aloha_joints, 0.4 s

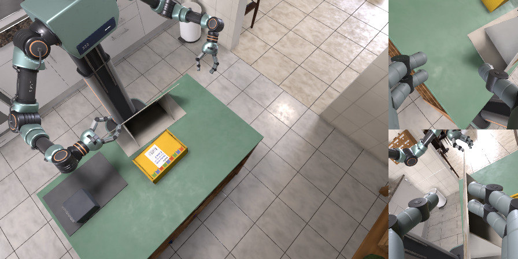R joints 11 50 94 126 -91 44, 451 -260 354, -1 97 -24, 86 -11 -50, 34, tips 0 -26 145, 12 25 146, -12 25 146. L joints 13 39 87 82 -85 47, 524 313 188, 23 -67 -71, -73 -60 33, 59, tips 0 39 146, 12 -38 146, -12 -38 147. Torso joints 887. Base. Camera 995 -388 1251, -26 32 -91, 80 61 -1
[0.220, 0.687, 1.523, 1.425, -1.491, 0.827, 0.47, 0.000, 0.039, 0.146, 0.012, -0.038, 0.146, -0.012, -0.038, 0.147, 0.187, 0.865, 1.642, 2.202, -1.583, 0.774, 0.27, 0.000, -0.026, 0.145, 0.012, 0.025, 0.146, -0.012, 0.025, 0.146, 0.887, 0.000, 0.000, 0.000]

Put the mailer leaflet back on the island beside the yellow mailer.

done
